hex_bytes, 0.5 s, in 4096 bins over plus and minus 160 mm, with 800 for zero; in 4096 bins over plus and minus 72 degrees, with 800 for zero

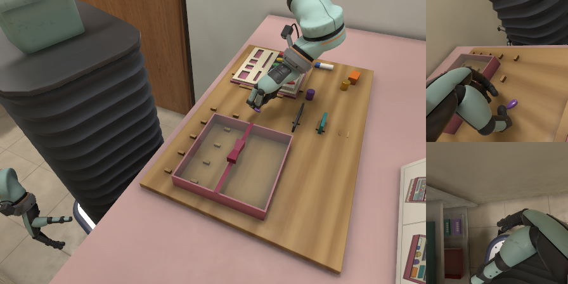R -427 704 312, 88 47 -3, -44 80 -41, 81, tips 13 -10 103, 18 89 104, 3 90 105. L 104 415 496, -11 98 16, 80 -1 60, 10, tips 14 -23 91, 15 -56 92, 5 -36 63. Base. Camera 1255, -2 74 67, 100 2 0

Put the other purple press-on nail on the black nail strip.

8008008008008008000008008008008008008008008008008768008C17F27FF7E2DFC800800800800800800800800800800800800
